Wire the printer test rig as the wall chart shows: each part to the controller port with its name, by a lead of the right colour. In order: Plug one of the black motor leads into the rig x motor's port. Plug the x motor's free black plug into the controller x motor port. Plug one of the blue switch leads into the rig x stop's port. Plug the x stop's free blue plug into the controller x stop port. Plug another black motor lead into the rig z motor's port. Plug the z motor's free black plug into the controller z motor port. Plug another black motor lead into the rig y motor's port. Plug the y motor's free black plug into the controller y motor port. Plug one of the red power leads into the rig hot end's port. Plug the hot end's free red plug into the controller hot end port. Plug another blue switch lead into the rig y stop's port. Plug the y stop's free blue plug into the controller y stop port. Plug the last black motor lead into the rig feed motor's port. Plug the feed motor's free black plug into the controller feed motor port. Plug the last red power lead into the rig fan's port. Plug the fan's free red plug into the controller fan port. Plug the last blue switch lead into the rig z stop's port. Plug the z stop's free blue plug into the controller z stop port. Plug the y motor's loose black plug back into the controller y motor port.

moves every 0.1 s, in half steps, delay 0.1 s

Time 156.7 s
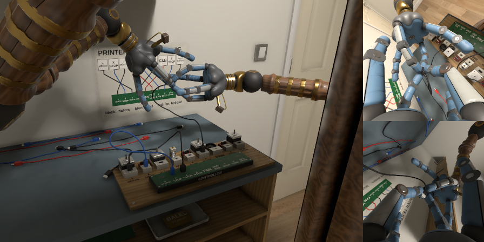C521 R497548475401500487500400500008t500486678i616500677m501514678r384500676e658542433 L492547473571562534542501409011t500515677i616500677m501484676r384500677e426536349

L496512498527502434500
L498514498527504436500t500498499
L498512500523502446500
L500508500517502462500
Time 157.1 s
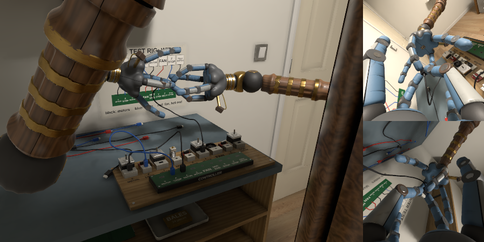C521 R497548475401500487500400500008t500486678i616500677m501514678r384500676e658542433 L491548473591515539540500408010t500515678i616500677m501485676r384500677e446552343

L502504498508502478500t500498498
hold
hold
Lt500498499
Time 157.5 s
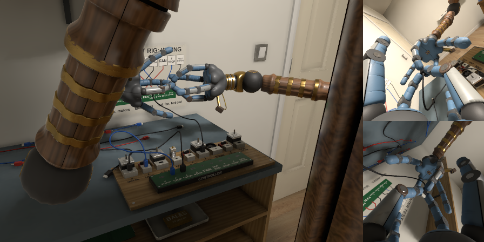C521 R497548475401500487500400500008t500486678i616500677m501514678r384500676e658543433 L491548473592500539539500408010t500514677i616500677m501485676r384500677e449554343

Lt500502501i507500496m499495503r492500496
Rm497468476r500500501 Lt500503502i530500480m499499503r470500480
Lt500503502
Lt500502501i520500485m500503501
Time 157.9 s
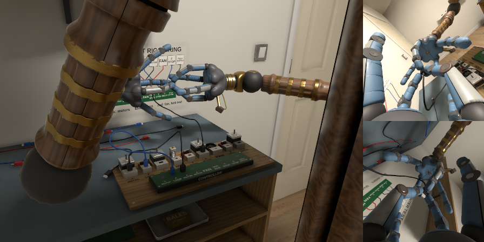C521 R497548475401500487500400500008t500486678i616500677m501514678r384500677e658543433 L491548473592500539539500408015t500517679i640500663m500482679r362500663e449554343

Lm500505500
Lm500505500
Lm500505500
Lr499500500
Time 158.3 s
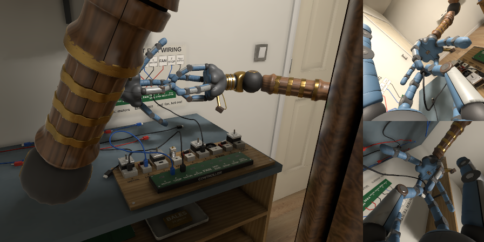C521 R497548475401500487500400500008t500486678i616500677m501514678r384500677e658543433 L491548473592500539539500408012t500518679i645500657m500487680r355500657e449554343

Lt500487493i498500502m500519488r501500501
Lt500475484i495500504m500535472r506500505
Lt500469477i492500506m500544459r507500506
Li492500506m500542461r508500506
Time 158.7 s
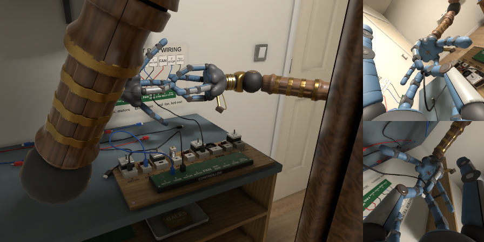C521 R497548475401500487500400500008t500486678i616500677m501514678r384500677e658543433 L491548473592500539539500408005t500515677i641500661m500490678r358500661e449554344

Li492500506m500543461r508500506
Lt500471479i492500505r508500506
Li492500505r508500505
Li496500502r504500502
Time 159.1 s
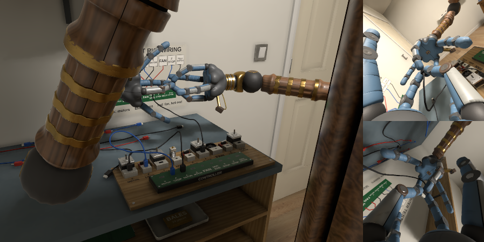C521 R497548475401500487500400500008t500486678i616500677m501514678r384500677e658543433 L491548473592500539539500408005t500514677i631500668m500490678r368500668e449554344

Li509500493r494500494
hold
Lr491500493
Lr495500496
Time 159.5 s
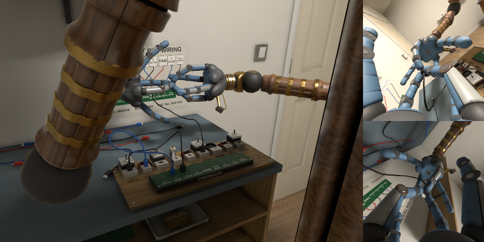C521 R497548475401500487500400500008t500486678i616500677m501514678r384500677e658543433 L491548473592500539539500408005t500514677i639500662m500490678r362500663e449554344

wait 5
Rt500516490m497476485
Rt500505497m499493496
Rt500499500m500501500
Rt500499500m500501500
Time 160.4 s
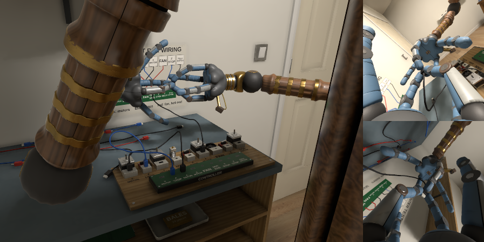C521 R497548475401500487500400500010t500485678i616500677m501515678r384500677e658543433 L491548473592500539539500408005t500514677i640500661m500490678r360500661e449554343

Rt500498500m500501500
Rt500498499m499502499
Rt500496499m499503499
Rt500497500
Ri510500495m500503501r490500495
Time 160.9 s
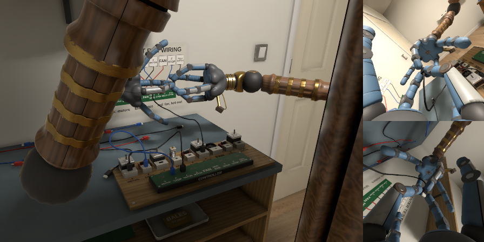C521 R497548475401500487500400500016t500481678i616500677m501517678r384500677e658543433 L491548473592500539539500408005t500514677i640500661m500490678r360500661e449554343

Rt500499501i517500491m500503501r483500491
R502498498i517500490r483500490
R512498498i516500489m499502500r485500490
R526500500t500499500i512500491m499501500r489500491
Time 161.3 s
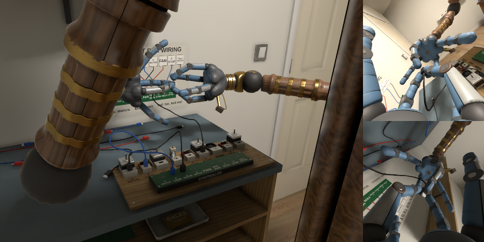C521 R498548475401500487500400500022t500479678i632500668m501521679r368500669e659543432 L491548473592500539539500408005t500514677i640500661m500490678r360500661e449554343

R554500503i511500491r489500491e530492483
R582498507i507500494r492500493e549486471 L502498498500500504500
R610496514e559484457 L502496496494498516500e474486498
R624494518i502500498e561482453 L504494492485498532500
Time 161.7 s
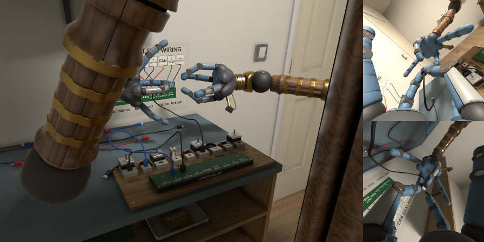C521 R512548477401500488500400500023t500478678i644500659m500521678r356500659e670540425 L491548473592503539539500408005t500514677i640500661m500490678r360500661e447553343

R624486528e555476465 L504492488477498552500
R611480534e542474479 L506490486471498565500e416436520
R583482532e528478493 L504490486469498569500e435440545
R556484525 L508492488469498567500e441430567
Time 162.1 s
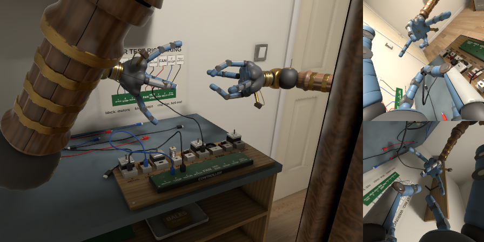C521 R535546483401500488500400500023t500478678i646500658m500521678r355500658e679536418 L492548471584540537541499409005t500514677i640500661m500490678r360500660e435545344

R532488517 L510492490469498565500e432408583
R512494504500498500500 L510492488471498565500e438392601
L510494486471498565500e458386617
L514496482469498567500e484384632
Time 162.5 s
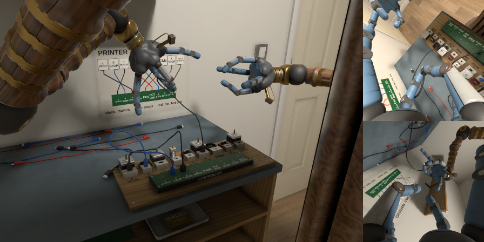C521 R543544487401500487499400500023t500478678i646500657m500521678r355500658e682533418 L493549469551583523543499410005t500514677i640500661m500490678r360500660e421526361

L521500468471498563500e502388624
L531512441479498546500e499410580
L538524413487500528500e489442532
L540532391494500514500e492488498
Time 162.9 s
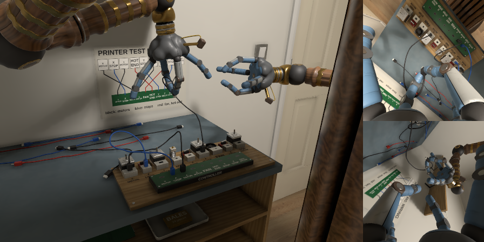C521 R544544487401500486500400500023t500478678i646500657m500521678r355500658e682533418 L497551458507600504545501411005t500514677i640500661m500490678r360500660e418501385

L544534383496500504500e486492486
L548538381496500502500e488494488
L546540383496502502500e500514488
L548542387496502502500e510536486
